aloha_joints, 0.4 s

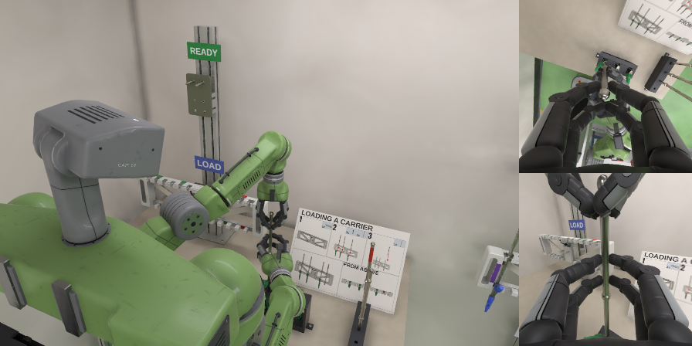R joints 3 -16 28 103 72 -48 50, 610 -83 322, 85 53 1, 53 -85 1, 5, tips 18 -10 146, 18 11 146, -18 11 146, -18 -10 146. L joints -29 62 43 13 75 -165 -147, 597 -88 408, 0 0 -100, 32 -95 0, 7, tips 19 9 146, 18 -13 146, -18 -6 146, -18 7 146. Torso joints 820. Base. Camera -274 -407 1056, 82 34 -46, 39 -92 2
[-0.505, 1.088, 0.744, 0.235, 1.317, -2.882, -2.570, 0.05, 0.019, 0.009, 0.146, 0.018, -0.013, 0.146, -0.018, -0.006, 0.146, -0.018, 0.007, 0.146, 0.054, -0.286, 0.490, 1.795, 1.262, -0.842, 0.879, 0.04, 0.018, -0.010, 0.146, 0.018, 0.011, 0.146, -0.018, 0.011, 0.146, -0.018, -0.010, 0.146, 0.820, 0.000, 0.000, 0.000]

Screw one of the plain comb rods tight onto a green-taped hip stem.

[-0.504, 1.088, 0.743, 0.236, 1.317, -2.882, -2.571, 0.10, 0.019, 0.013, 0.146, 0.018, -0.017, 0.146, -0.018, -0.009, 0.146, -0.018, 0.011, 0.146, 0.053, -0.287, 0.490, 1.796, 1.260, -0.843, 0.881, 0.00, 0.018, 0.003, 0.140, 0.018, -0.009, 0.137, -0.018, -0.008, 0.137, -0.018, 0.008, 0.137, 0.820, 0.000, 0.000, 0.000]
